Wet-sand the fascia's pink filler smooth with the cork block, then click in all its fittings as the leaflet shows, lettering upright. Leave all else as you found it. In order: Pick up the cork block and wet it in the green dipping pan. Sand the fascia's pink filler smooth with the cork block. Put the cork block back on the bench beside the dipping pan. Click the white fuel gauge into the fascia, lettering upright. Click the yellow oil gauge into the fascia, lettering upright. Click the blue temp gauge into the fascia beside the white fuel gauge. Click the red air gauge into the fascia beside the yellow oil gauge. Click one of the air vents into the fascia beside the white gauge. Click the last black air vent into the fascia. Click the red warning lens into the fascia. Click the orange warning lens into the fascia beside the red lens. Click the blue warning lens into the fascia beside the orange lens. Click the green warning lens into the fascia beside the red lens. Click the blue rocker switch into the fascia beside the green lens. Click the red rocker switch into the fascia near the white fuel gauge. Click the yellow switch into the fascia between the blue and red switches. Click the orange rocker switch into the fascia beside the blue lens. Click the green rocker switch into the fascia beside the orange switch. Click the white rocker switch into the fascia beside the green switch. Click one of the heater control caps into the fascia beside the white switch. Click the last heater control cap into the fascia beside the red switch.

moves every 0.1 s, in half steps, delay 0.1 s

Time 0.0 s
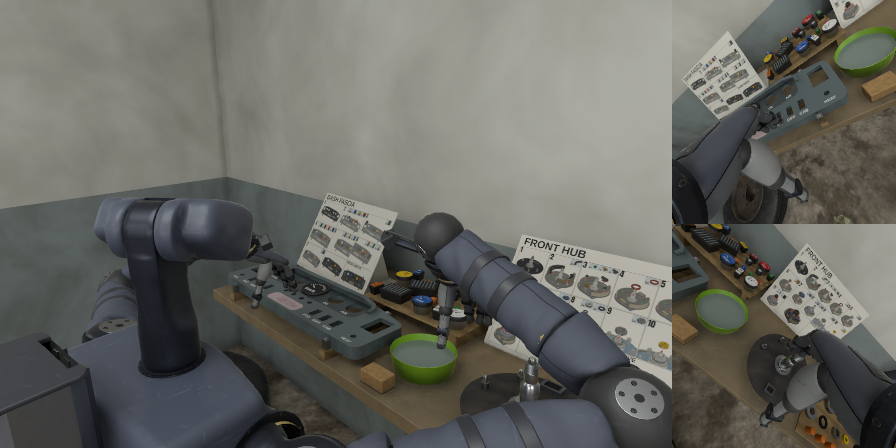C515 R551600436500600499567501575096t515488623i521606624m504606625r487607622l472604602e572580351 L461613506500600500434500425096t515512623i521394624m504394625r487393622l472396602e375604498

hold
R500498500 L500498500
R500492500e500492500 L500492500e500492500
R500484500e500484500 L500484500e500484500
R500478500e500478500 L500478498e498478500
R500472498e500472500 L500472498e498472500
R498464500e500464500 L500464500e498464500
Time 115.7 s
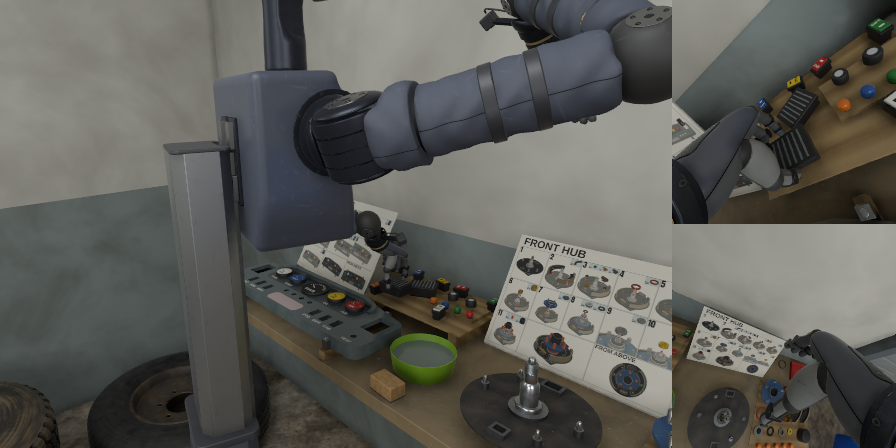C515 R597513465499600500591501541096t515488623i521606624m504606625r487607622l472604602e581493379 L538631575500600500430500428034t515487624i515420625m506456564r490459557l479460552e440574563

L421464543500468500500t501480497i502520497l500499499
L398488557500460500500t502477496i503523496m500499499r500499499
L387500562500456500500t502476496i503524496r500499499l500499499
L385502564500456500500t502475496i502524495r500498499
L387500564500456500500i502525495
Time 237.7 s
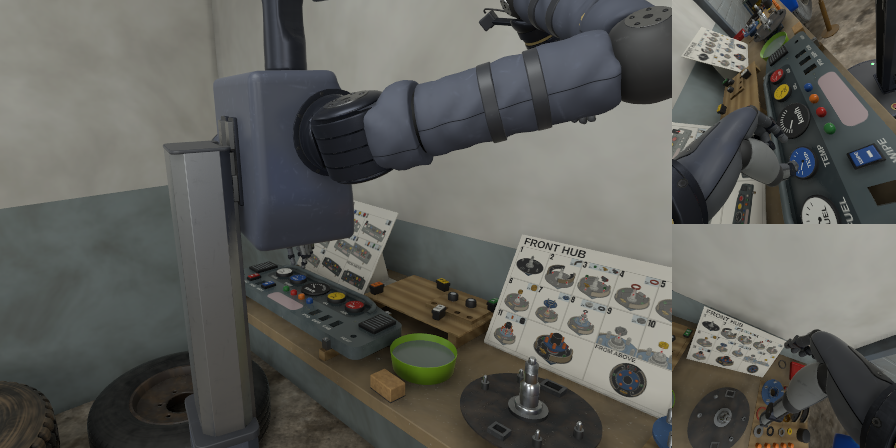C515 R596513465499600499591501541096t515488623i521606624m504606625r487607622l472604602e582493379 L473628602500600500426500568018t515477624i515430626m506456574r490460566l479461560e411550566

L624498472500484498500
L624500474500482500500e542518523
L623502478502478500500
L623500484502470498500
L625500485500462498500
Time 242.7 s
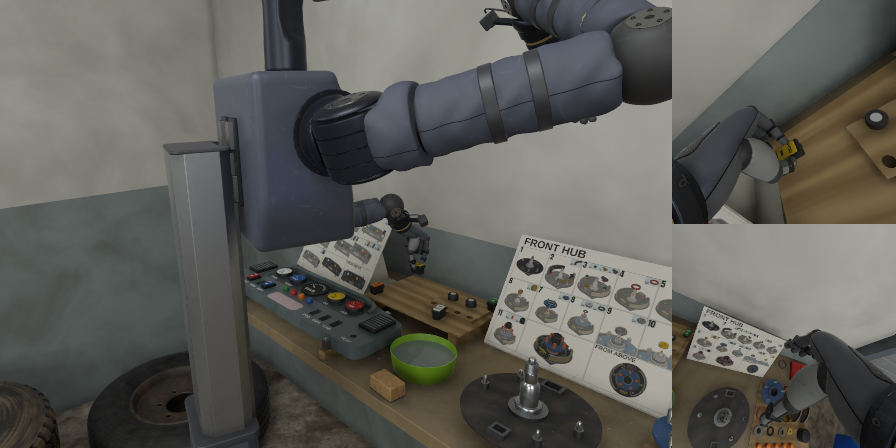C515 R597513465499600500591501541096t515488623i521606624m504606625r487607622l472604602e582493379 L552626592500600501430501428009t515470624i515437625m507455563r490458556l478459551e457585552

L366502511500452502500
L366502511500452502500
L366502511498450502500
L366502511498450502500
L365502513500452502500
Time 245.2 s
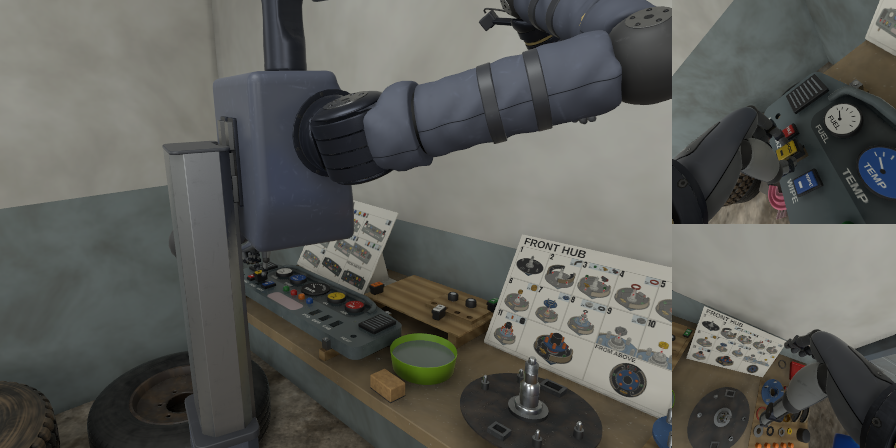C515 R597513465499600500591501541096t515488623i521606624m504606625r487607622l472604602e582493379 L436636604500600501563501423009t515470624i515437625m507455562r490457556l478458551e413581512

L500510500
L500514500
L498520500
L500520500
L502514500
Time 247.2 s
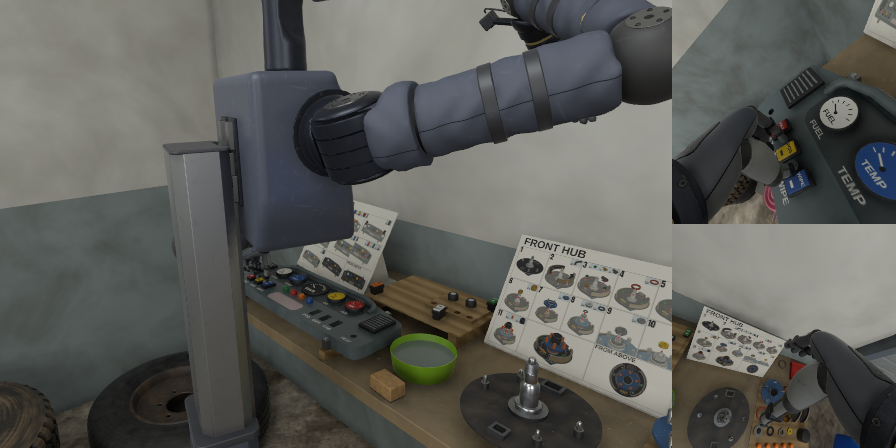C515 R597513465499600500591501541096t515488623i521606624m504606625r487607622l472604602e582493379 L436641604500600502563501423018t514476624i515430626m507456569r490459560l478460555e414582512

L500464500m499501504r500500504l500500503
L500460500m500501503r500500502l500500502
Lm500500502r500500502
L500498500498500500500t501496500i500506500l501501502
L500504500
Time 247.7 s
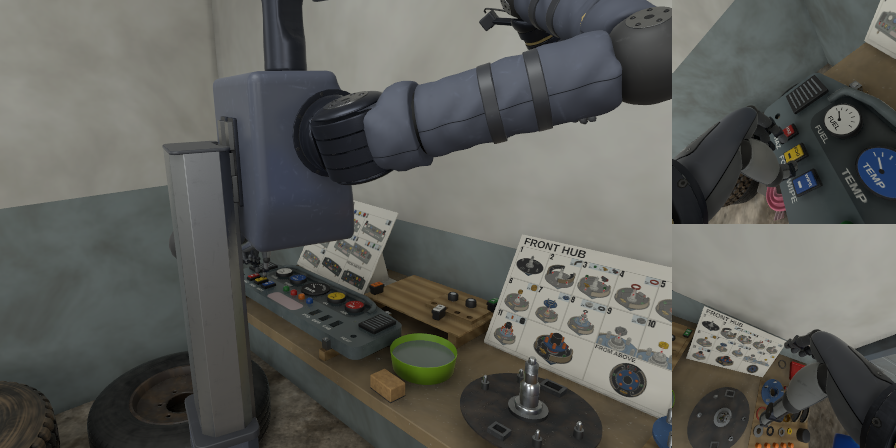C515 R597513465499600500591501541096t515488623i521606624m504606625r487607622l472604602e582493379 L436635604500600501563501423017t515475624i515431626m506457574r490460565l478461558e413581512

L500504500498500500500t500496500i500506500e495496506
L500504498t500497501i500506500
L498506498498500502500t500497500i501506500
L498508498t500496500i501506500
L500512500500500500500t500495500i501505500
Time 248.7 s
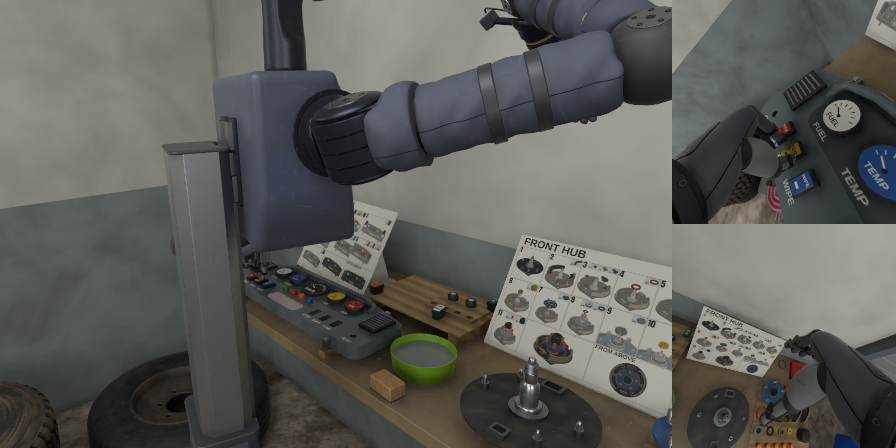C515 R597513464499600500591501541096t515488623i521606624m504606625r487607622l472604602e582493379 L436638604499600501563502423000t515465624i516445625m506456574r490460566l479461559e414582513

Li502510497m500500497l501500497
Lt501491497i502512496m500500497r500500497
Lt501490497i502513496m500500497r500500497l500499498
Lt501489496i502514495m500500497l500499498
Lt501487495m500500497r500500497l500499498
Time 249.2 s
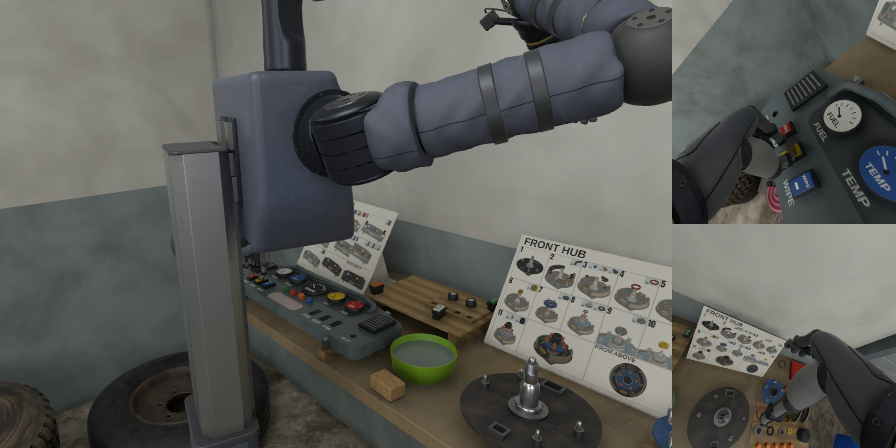C515 R597513464499600500591501541096t515488623i521606624m504606625r487607622l472604602e582493379 L435638604499600502564502423000t515463624i516447625m506456569r490460561l479460555e414582513

L504508496t501490497i502510496m500500499r500500499
L504486498t500503499i500496499m500500502r500500502l500500502
L514460497500506500500t500518501i499481500m500502504r500500502l500500503
L534440495502518502500t499526502i498473501m500502504r500499504l500500503
L561450487500532502500m500501503r500499503e479484508
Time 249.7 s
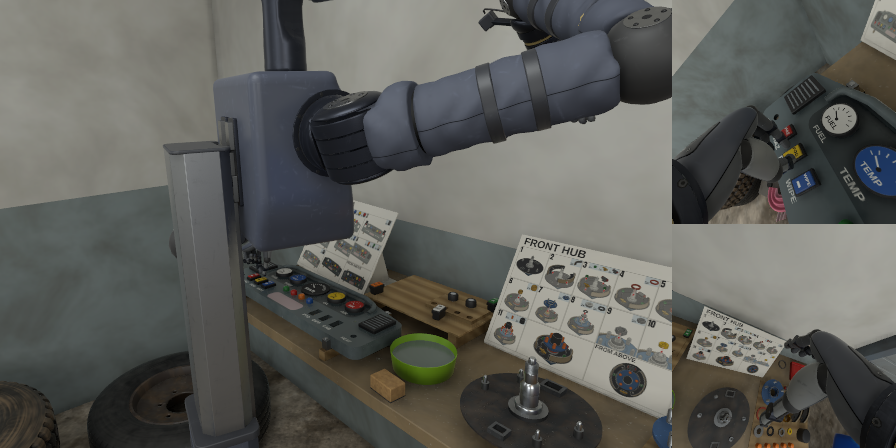C515 R597513465499600499591501541096t515488623i521606624m504606625r487607622l472604602e581493379 L439631604499600501559502419017t515476624i515430626m506458571r490459562l479460557e412580513

L595474480500548500500r500500502l500500502e481486516
L615494478500558500500m500498502r500500502e488490519
L619502480498562500500e494492529
L621502480498562500500r500501501l500501501e499494540
L621502478498562498500e502494550
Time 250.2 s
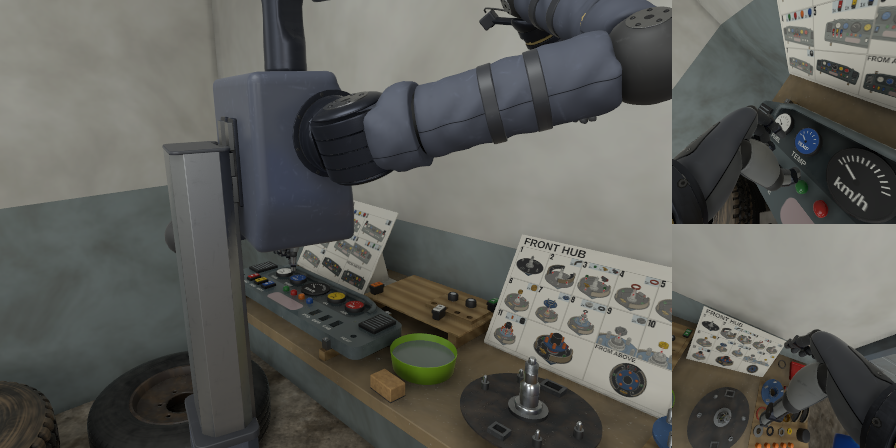C515 R597513465499600500591501541096t515488623i521606624m504606625r487607622l472604602e581493379 L468628598498600501511502401033t515486624i515420626m506456574r490459566l478460559e409578520

L620500476498562498500
L621500478498562498500l501500500
L621500480498562498500
L621500480500562498500
L619500480500562498500
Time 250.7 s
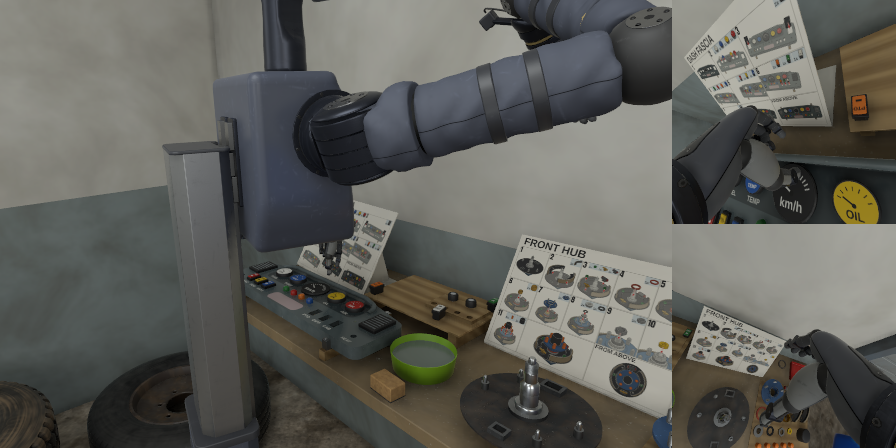C515 R597513465499600500591501541096t515488623i521606624m504606625r487607622l472604602e581493379 L501628591499600501454500411033t515486624i515420626m506456574r490460566l479461559e415578537

L617500480498560498500
L607502481498554498500
L589506484500544498500
L559512491500530498500e536492541
L528518496500514498500e518496521
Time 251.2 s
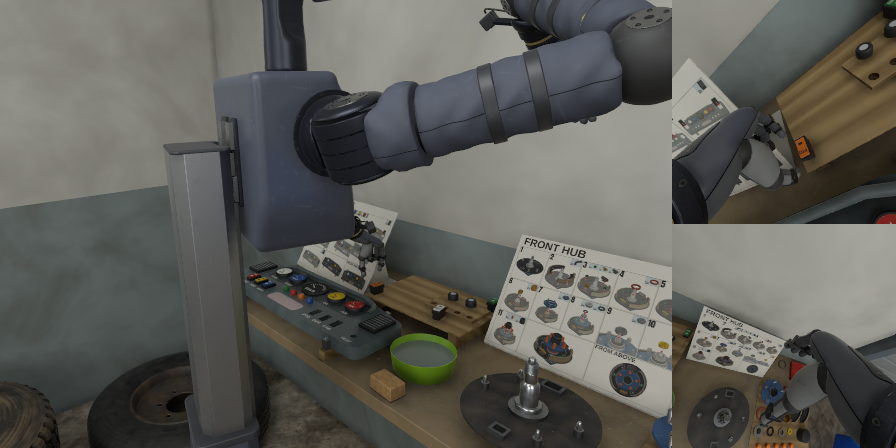C515 R597513465499600500591501541096t515488623i521606624m504606625r487607622l472604602e581493379 L526630586499600500420500440033t515486624i515420626m506456574r490460566l479461559e428576554

L506518499e506502501
Le502504496
L500502500500500500500
L500500500
hold
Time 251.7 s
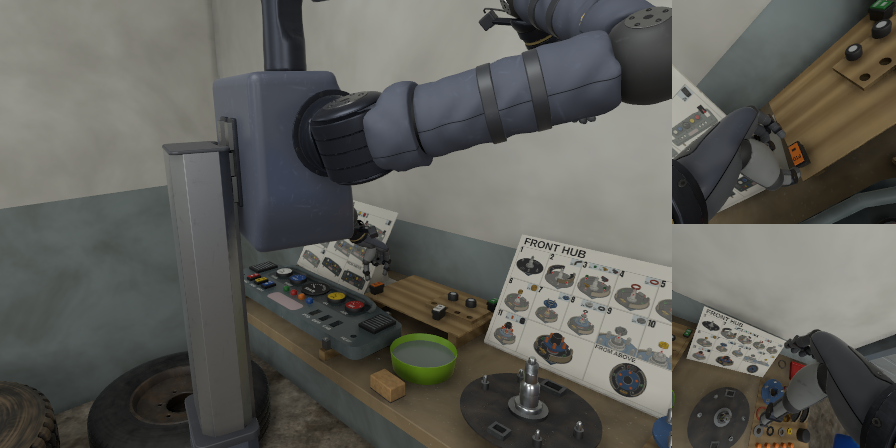C515 R597513465499600500591501541096t515488623i521606624m504606625r487607622l472604602e582493379 L527632585500600500419500441033t515486624i515420626m506456574r490460566l479461559e429576554

L500506502498502500500
L500518502
L500528502
L500530502
L500526500
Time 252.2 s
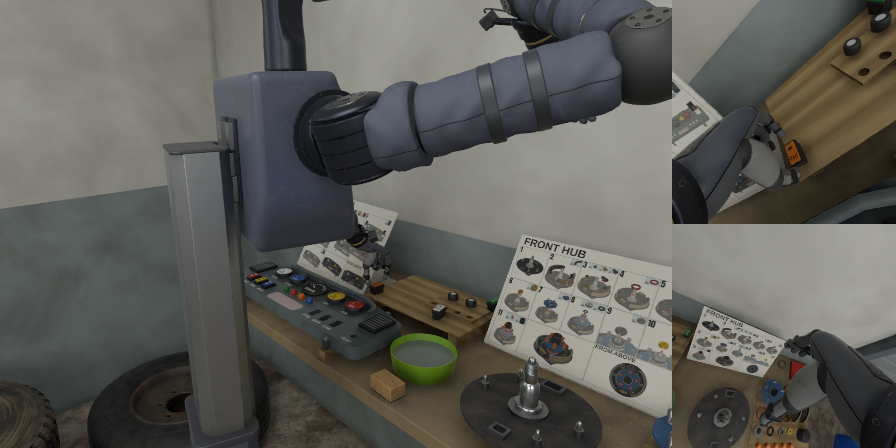C515 R597513465499600500591501541096t515488623i521606624m504606625r487607622l472604602e582493379 L527637586500600500419499442033t515486624i515420626m506456574r490460566l479461559e430577554

L500520498
L500510500
L500504500
hold
hold
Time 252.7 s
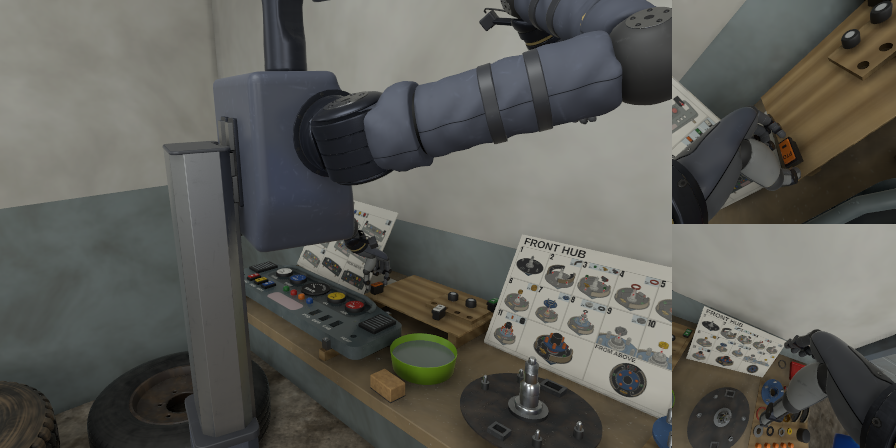C515 R597513465499600500591501541096t515488623i521606624m504606625r487607622l472604602e582493379 L527640586500600500419499442033t515486624i515420626m506456574r490460566l479461559e430578553

Lt500495500i500505500
hold
Lt500495500i500506500
Lt500496500i500506500
Lt500496500
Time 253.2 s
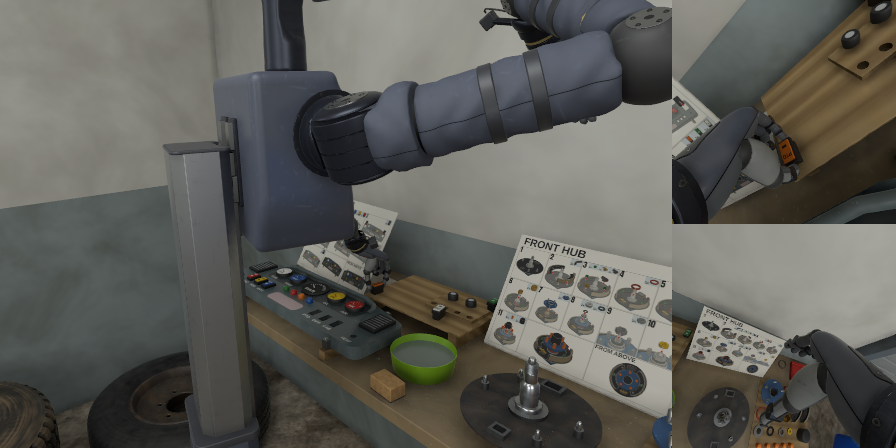C515 R597513465499600500591501541096t515488623i521606624m504606625r487607622l472604602e582493379 L527640586500600500419499442025t515481625i515426626m506456574r490460566l479461559e430578553

Li501505499
Lt501488498i502513497m500500498r500499498l500500498
Lt502480495i503520494m500500497r500500497
Lt502479495m500500497l501500497
Lt502478494i502521494m500500497r500500497
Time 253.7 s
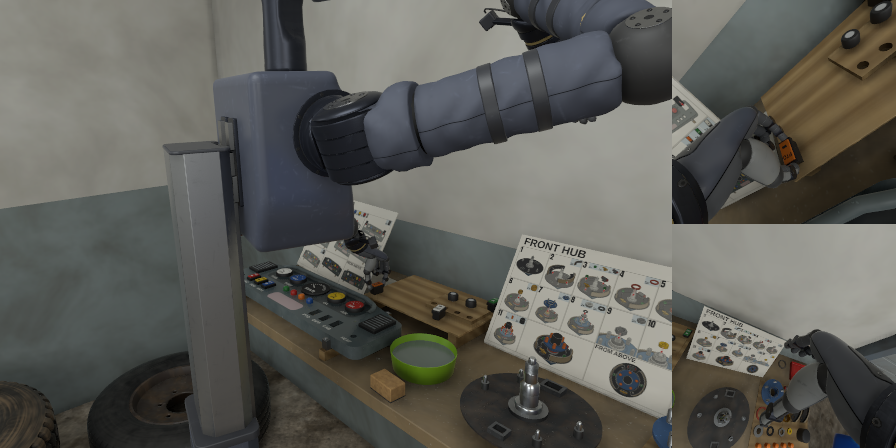C515 R597513465499600500591501541096t515488623i521606624m504606625r487607622l472604602e582493379 L527640586500600500419499442022t515480624i516429625m506456571r491460563l479461557e430578553

Lt502477494m500500497r500500497l501500498
Li502522494m500500497l500500498
Lt502478495m500500497r500500497l500500498
L500486500
L500462500t501479495i503521495m500500497r499500497l500499498
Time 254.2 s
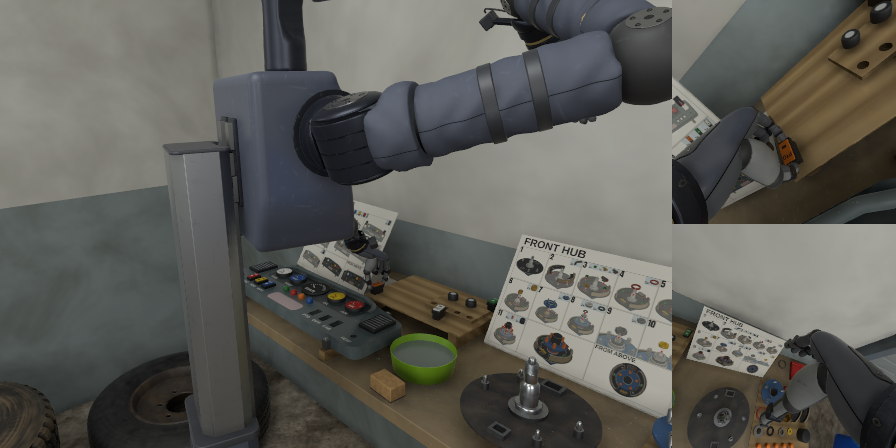C515 R597513465499600500591501541096t515488623i521606624m504606625r487607622l472604602e582493379 L527639586500600500419499442022t515480624i515429625m506456567r491460559l479461554e430578553

L494444497500510498500t501480495i503519495m500500497r499499498l500499498
L485438489500528500500t501481496i503518496
L478452482500544500500t501483496i502517496m500499498r500499499l500499499
L472476474500558500500r500499499l500499499
L468494473498564500500t501484497i502516497r500499499
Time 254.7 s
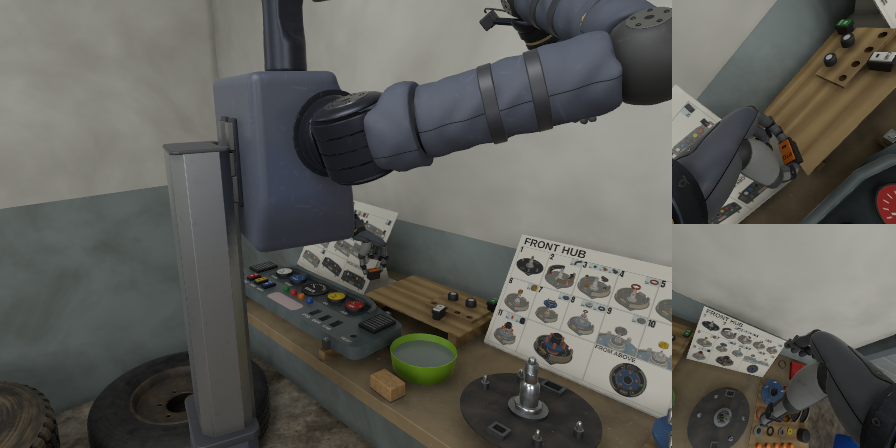C515 R597513465499600500591501541096t515488623i521606624m504606625r487607622l472604602e582493379 L523627582500600501405500469023t515480624i515428625m506455563r490459557l478459552e422562565

L465500471498566500500r500499499
L465502471498566500500t501485497r500498499
L468502473498566500500t501486497i502515496e521406556
L468500477500564500500t501488498i501512497e517442533
L466500477500564498500t501489498e505476512
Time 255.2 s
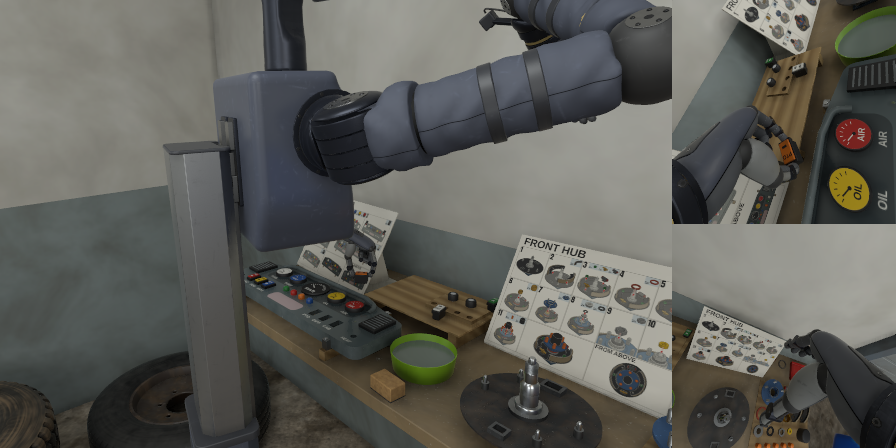C515 R597513465499600500591501541096t515488623i521606624m504606625r487607622l472604602e582493379 L514627575499600501404499530023t515480624i515428625m506455563r490457556l478459551e424537581

L466500473498566498500t501486497i501513497e498504498
L465500471498566500500t501483497i502515497
L468500473500566500500i502516496
L468500473500568500500t501483496
L467500471498568500500
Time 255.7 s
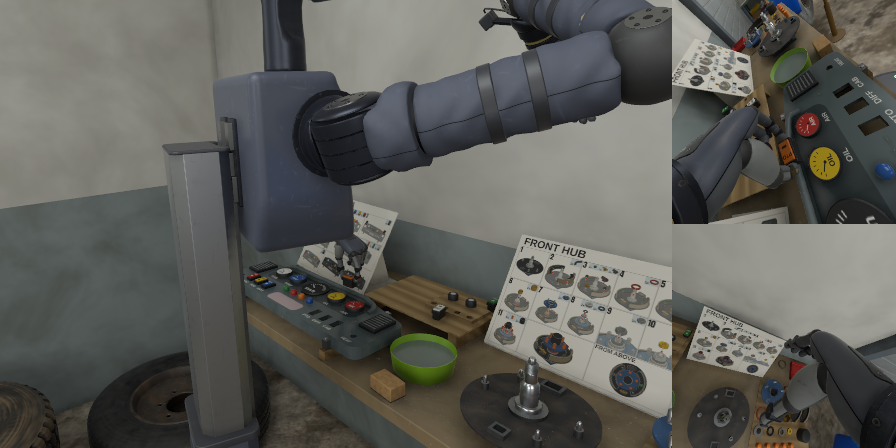C515 R597513465499600500591501541096t515488623i521606624m504606625r487607622l472604602e581493379 L504627567500600500440500580023t515480624i515428625m506455563r490457556l478459551e424540580

L467500471500566500500t501484497
L466500473500566500500
L466500473500566502500
L466500473500566502500
L467500471500566502500
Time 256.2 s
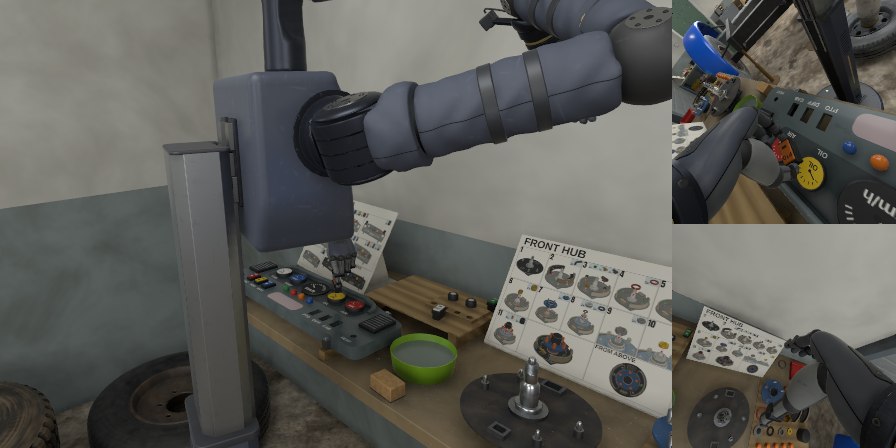C515 R597513465499600500591501541096t515488623i521606624m504606625r487607622l472604602e581493379 L495627559501600500498500600023t515480624i514429625m506455563r490457556l478459551e428545580

L467500471500566500500
L468500473500564500500
L467500471500564500500
L465502471500566502500
L468512475500562502500t501483496
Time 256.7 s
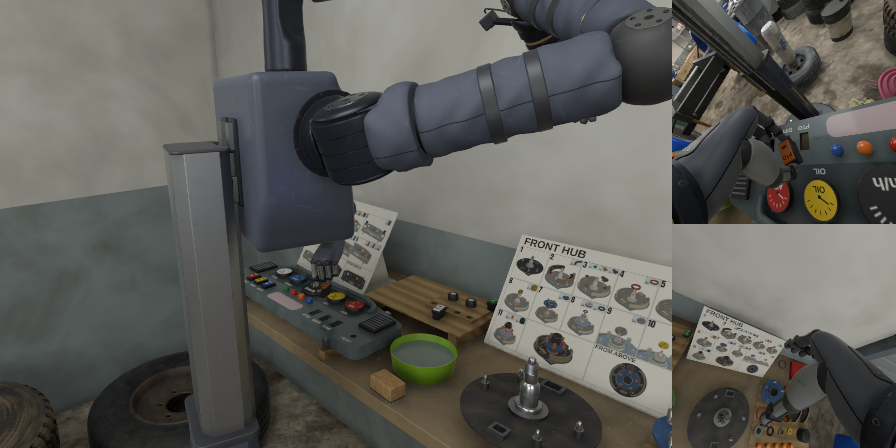C515 R597513465499600499591501541096t515488623i521606624m504606625r487607622l472604602e582493379 L486627552501600500557500582023t515480624i514429625m506455563r490457556l478459551e432549580

L474526478502552500500
L483534483500536500500
L491532491500516502500
L498524498t501481496i503517496
L500512500500500500500i503518496
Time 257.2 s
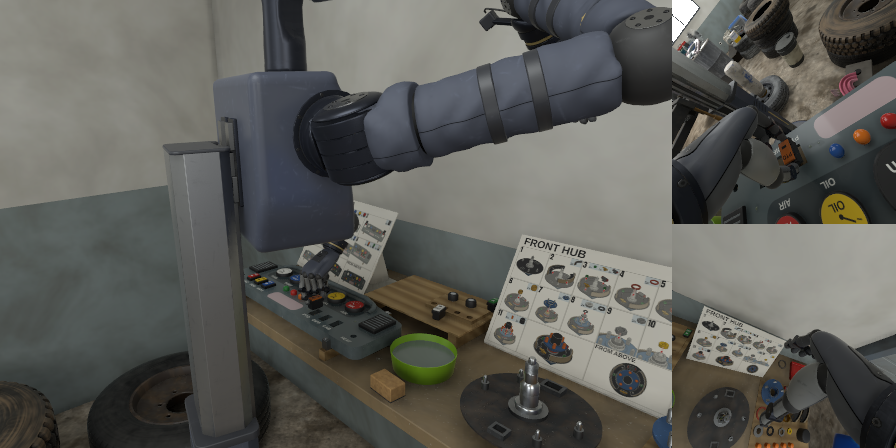C515 R597513465499600500591501541096t515488623i521606624m504606625r487607622l472604602e581493379 L482635548500600500578500563023t515480624i515429625m506455563r490457556l478459551e434555577

hold
hold
L500502500502498502500
L498504498
L498506498500498500500t501483497i502517496
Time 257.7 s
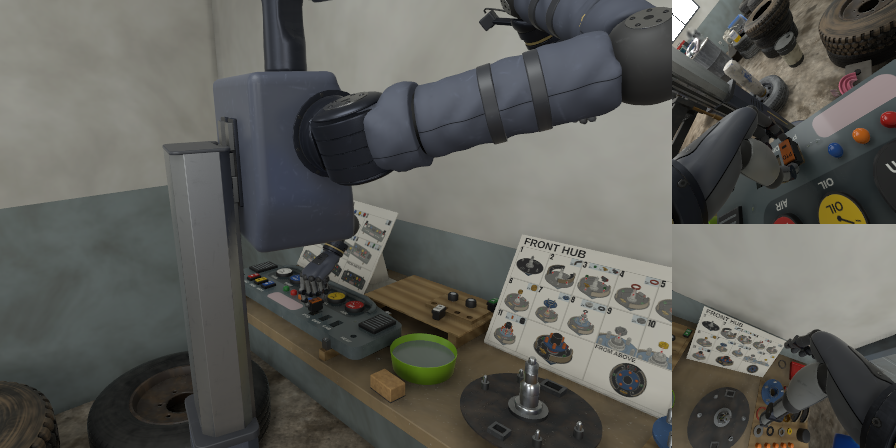C515 R597513465499600500591501541096t515488623i521606624m504606625r487607622l472604602e581493379 L482636548500600501577500564023t515480624i515429625m506455563r490457556l478459551e435556577

L500510500
L500516500
L500518500t501484497i502516497
L500518500t501485497i501515497
L500514500i501514497
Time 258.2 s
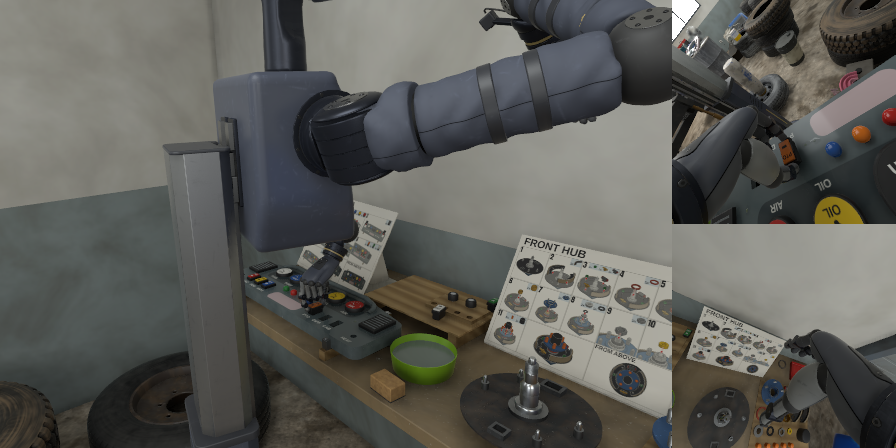C515 R597513465499600500591501541096t515488623i521606624m504606625r487607622l472604602e581493379 L481640548500600500577500564023t514480624i515428626m506455563r490457556l478459551e435558576

L500508500t501487498i501513497
Lt501489498i502511498
Lt501490498i502510498
Lt501491498i502509498
Lt501494499i501507499
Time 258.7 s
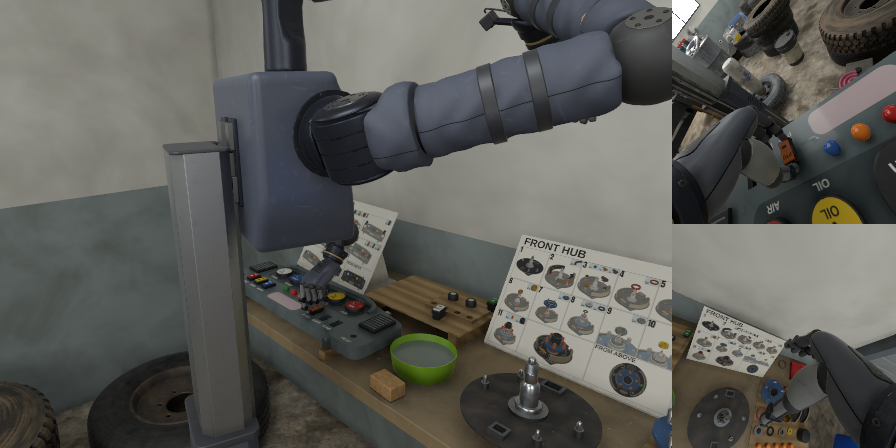C515 R597513465499600500591501541096t515488623i521606624m504606625r487607622l472604602e581493379 L481641548500600500577500564024t514480624i515428626m506455563r490457556l478459551e435559575

Lt500498500i500502500
Lt500501500i500499500
Lt500502500i500498500
Lt500503500i500497500
Lt500504500i500496500
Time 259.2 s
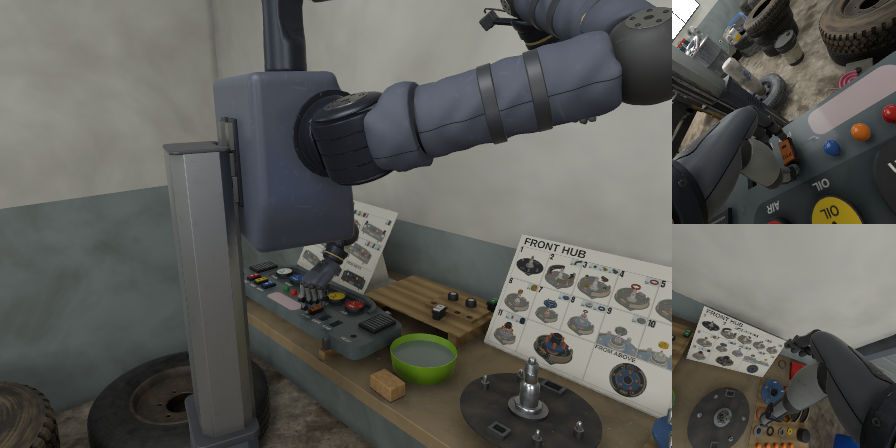C515 R597513465499600500591501541096t515488623i521606624m504606625r487607622l472604602e581493379 L481641548500600500577500564027t514482624i515425626m506455563r490457556l478459551e435559576

Li500495500m500501505r500502504l500501501
Lt501502500m500501506r500501504l500502505
Lm500500506r500502507l500501504
Lm500500506
L500496500m500500505r500500503l501500502
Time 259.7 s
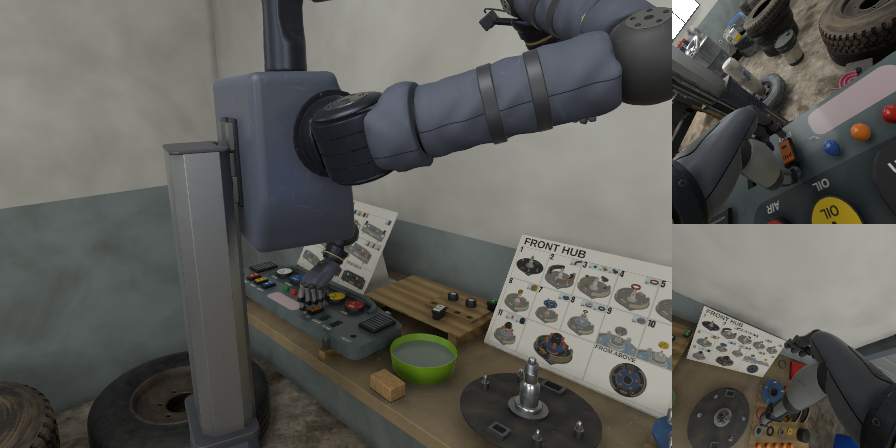C515 R597513465499600500591501541096t515488623i521606624m504606625r487607622l472604602e581493379 L481641548500600500577500564032t515485624i515420626m506456570r490460563l478460555e435559576

L500476500r500500502
L500458500m500500502r500500502l500500502
L500470500l500500502
Lt500496500i500505499r500500502l500501503
Lt500488500i500512499r500500501
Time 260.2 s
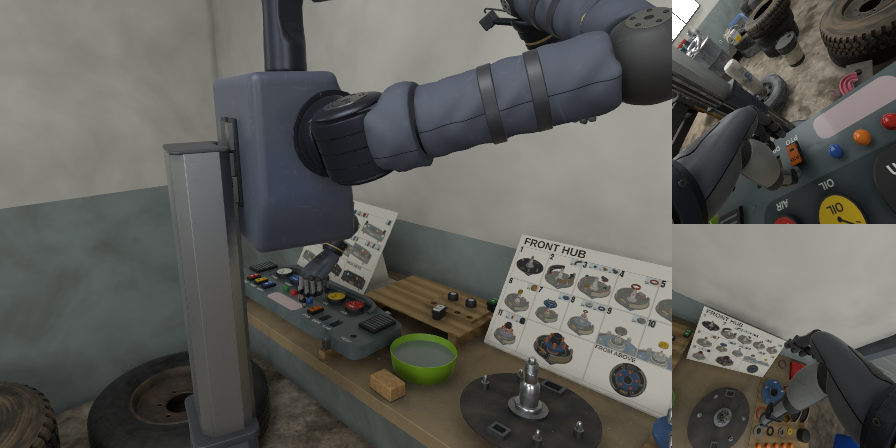C515 R597513465499600500591501541096t515488623i521606624m504606625r487607622l472604602e581493379 L481635548500600500577500564031t515485624i515421626m506456574r490460566l478461559e434555577

L502502500t500488500i500512500
L502504498t500489500i500511500
Lt500498499i500503499
L500502500t501485496i502516496m500500498r500500498l501499498
L500502500t500497500i500503500m499500500r499500500l501500500
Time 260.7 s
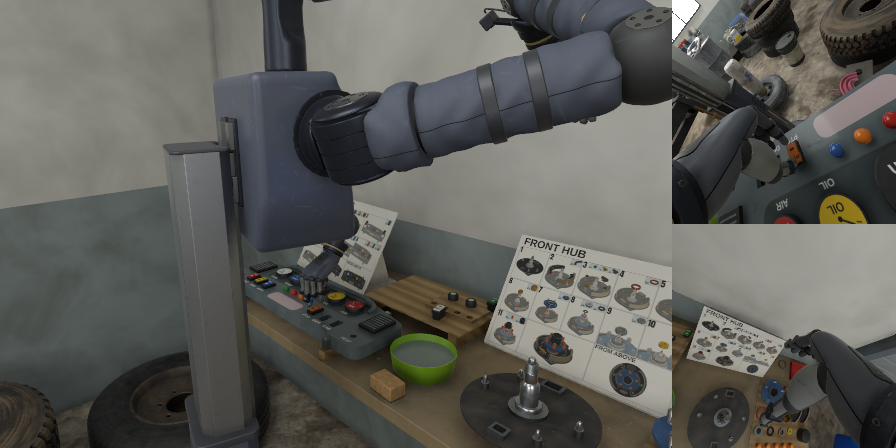C515 R597513465499600500591501541096t515488623i521606624m504606625r487607622l472604602e581493379 L482635548500600500577500564008t515470623i516438624m506456574r490459566l479461560e435556577

L500506500t500500501m500500501
L500510500t500501501i500499501m500500501r500500501
L500516500t502484494i503517494m500500498r500500498l500500498
L500518498t500495499i500504499m500500499r500500499l500500499
L500516500t499504502i499494502m500500501r500500501l500499500
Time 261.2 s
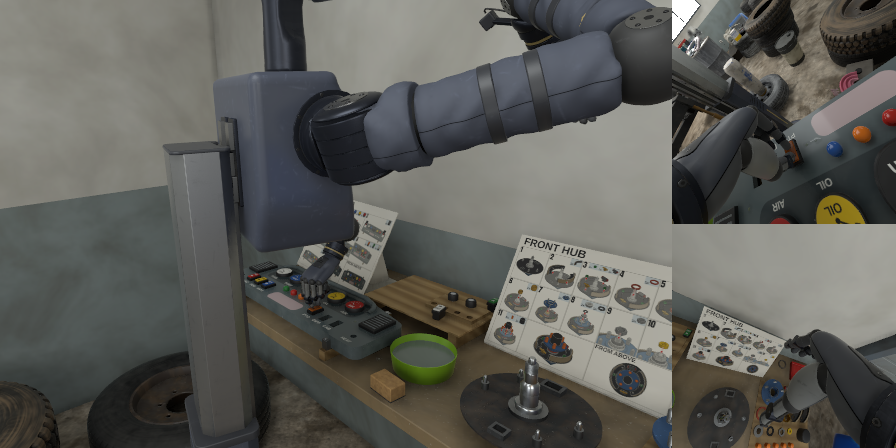C515 R597513465499600500591501541096t515488623i521606624m504606625r487607622l472604602e581493379 L482638548500600500577500564000t516460621i517448622m506456573r490460565l479461559e435557576

L500516500t498509504i498489504r500500501l500500501
L500518500t498511504i498487504m500500501r500500501
L500520500t498514504i498486504
Lt497516504i497484504
Lt497518504i497483504
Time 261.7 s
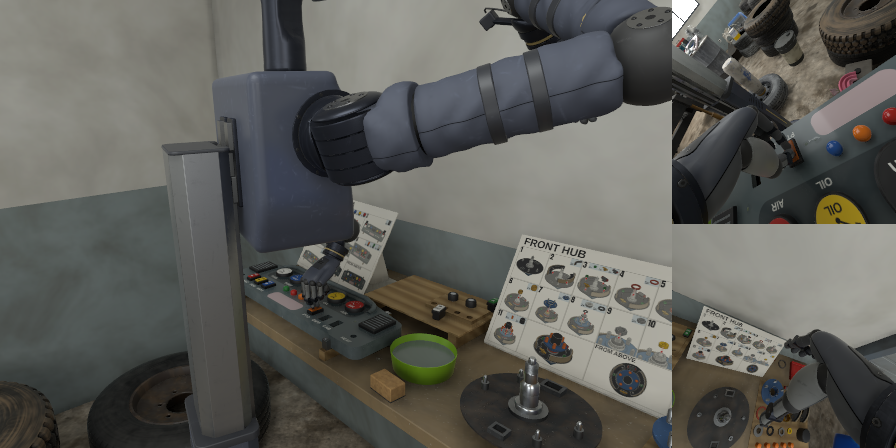C515 R597513464499600500591501541096t515488623i521606624m504606625r487607622l472604602e582493379 L482638548500600501577499564000t517459622i517447623m506456574r490460566l479461560e435558576

Lt496520504i496481504
Lt496521504i496479504
L500516500t496527504i496474504
L500496500t496538502i496463502
L504472502498496500500t497545499i497456499
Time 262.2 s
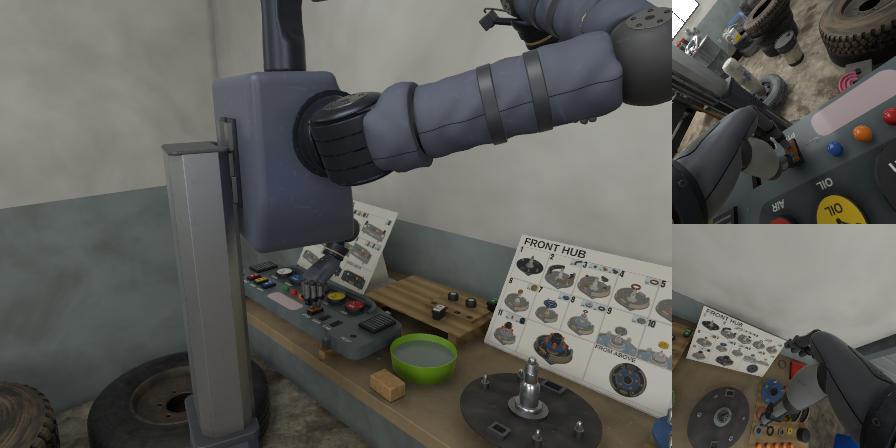C515 R597513464499600500591501541096t515488623i521606624m504606625r487607622l472604602e581493379 L482638548500600501577499564024t514480626i514426626m506456575r490460566l479461560e435557576

L524450504500482500500t500515498i500482498
L548444502500466498500t502494499i502506500
L568466500498450498500t502485500i502516501
L583488503496438498500
L591500506496434498500t500495500
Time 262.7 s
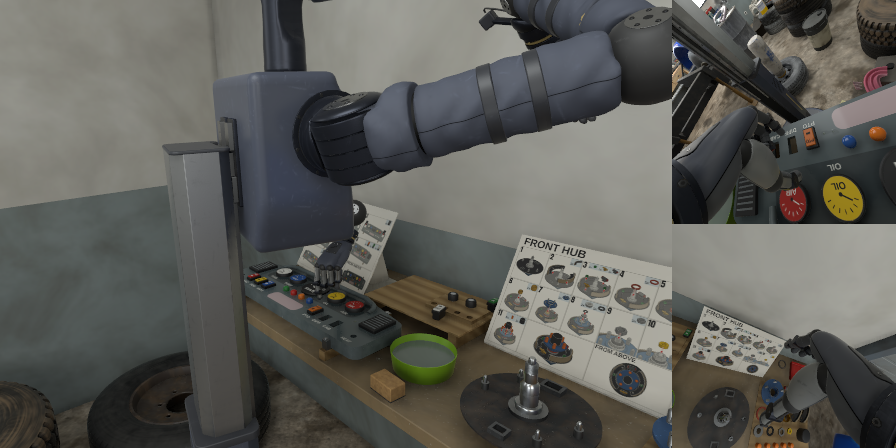C515 R597513465499600500591501541096t515488623i521606624m504606625r487607622l472604602e581493379 L496628548501600499549500587035t515488624i515419625m506456575r490460566l479461560e438558577

L591502506496434496500i500502500
L589500505496434496500
L587500505496434498500
L589500505494434499500
L589500503494434499500
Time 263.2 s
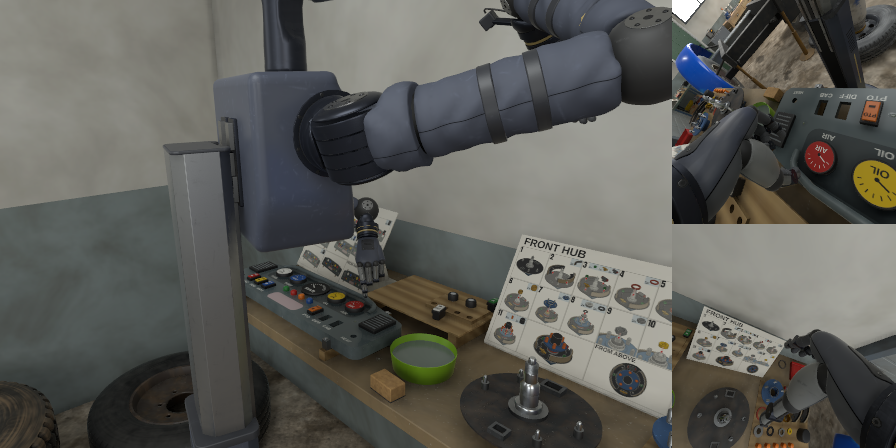C515 R597513465499600500591501541096t515488623i521606624m504606625r487607622l472604602e582493379 L521628549503600495489505599032t515486624i515421625m506456575r490460566l479461560e444566573

L591500504496434498500
L591502504496434498500
L589502505494434499500
L589502505494434501500
L589500505494434501500
